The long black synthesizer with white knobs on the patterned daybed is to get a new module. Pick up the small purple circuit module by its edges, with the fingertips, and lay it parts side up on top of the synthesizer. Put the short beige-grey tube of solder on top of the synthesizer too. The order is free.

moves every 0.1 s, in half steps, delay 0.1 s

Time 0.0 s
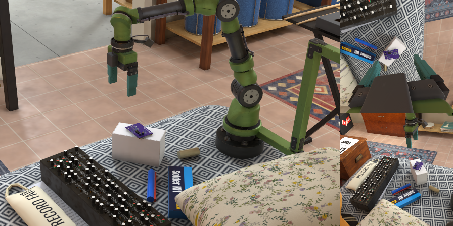C530 R471702639500600500439500579094e547639657

hold
R506508501500510500500
R515522501500526500493
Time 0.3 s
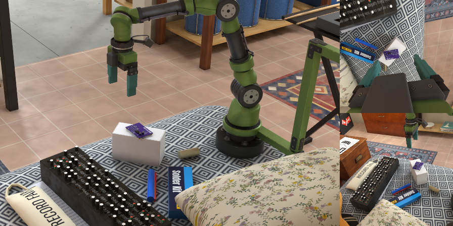C530 R471703639500600500440500580094e547639657

R522528500500540500500
R522528500500550500494
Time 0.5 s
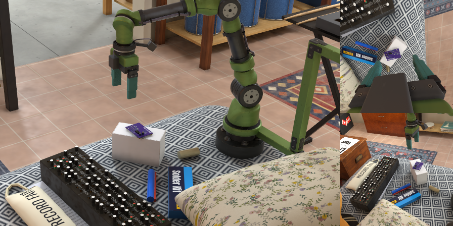C530 R473706639500600500450500587087e548638657

R521528499500556500500
R520528501500558500495
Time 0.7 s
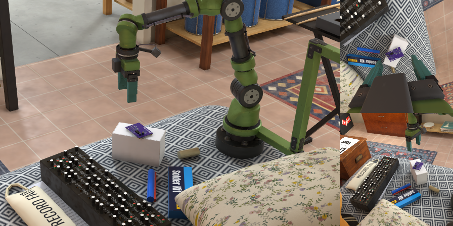C530 R476709639500600500468500595081e550638657

R521530502500560500500
R521530502500560500500
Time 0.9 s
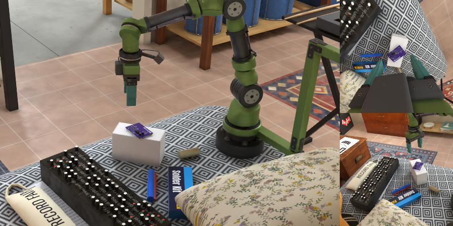C530 R478712639500600500490500599076e551637658

R520528501500558500500
R518530500500558500500
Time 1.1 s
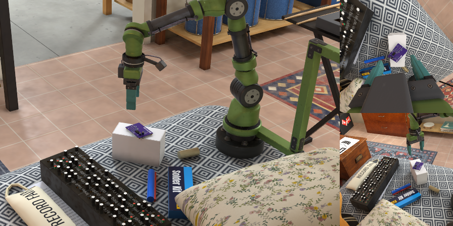C530 R481716639500600500518500598076e553637658

R515532501500558500500
R513532500500560500500
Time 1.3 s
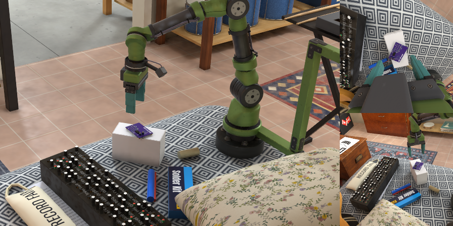C530 R482719639500600500534500594076e554637658

R512532499500560500500
R511532501500558500500
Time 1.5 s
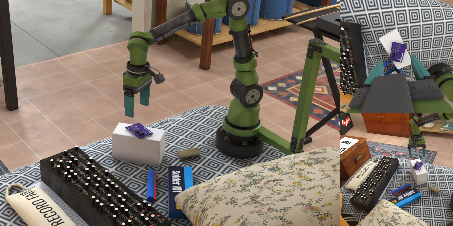C530 R484722639500600500554500584076e554637657

R508536502500548500500
R506542501500534500500
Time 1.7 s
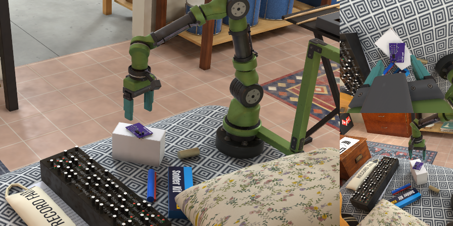C530 R485726639500600500571500571076e554637657

R504534500500520500500
R501516498
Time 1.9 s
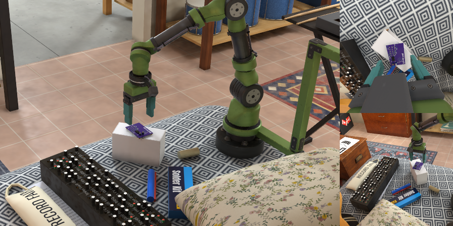C530 R485730639500600500578500563076e553637656

R500504500
R500500500
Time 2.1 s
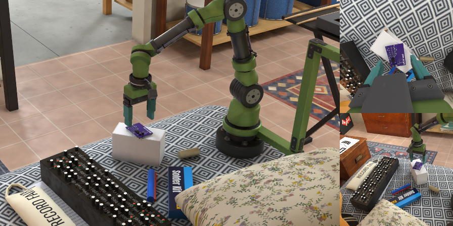C530 R485732639500600500579500561076e552637656

hold
hold
R500522500
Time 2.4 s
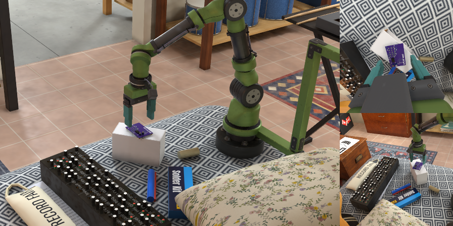C530 R485732639500600500579500562076e552637656

R500542500
R500540500
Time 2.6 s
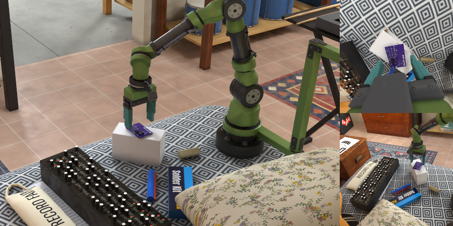C530 R485735639500600500579500562076e551637656

R501528498500500500475
R500516500
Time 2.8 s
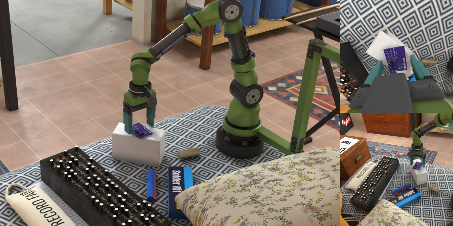C530 R485739639500600500579500562076e549638655

R498508499
hold
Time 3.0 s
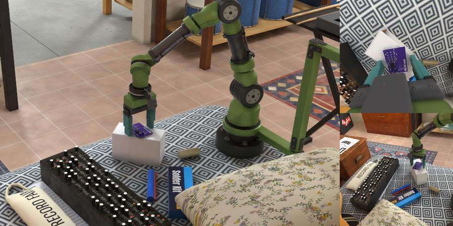C530 R485740639500600500579500562069e548639654

R500500500
hold
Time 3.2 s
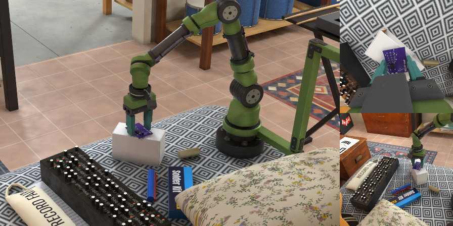C530 R485740639500600500579500562054e547639654

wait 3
R495484493500500500504
R486472482
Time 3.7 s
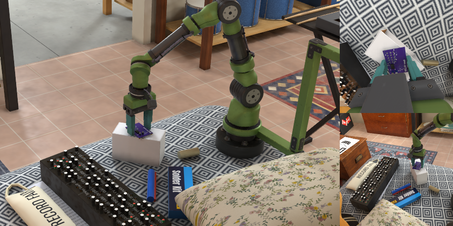C530 R485740639500600500579500562054e548639654

R468474460
R453484441500498500500
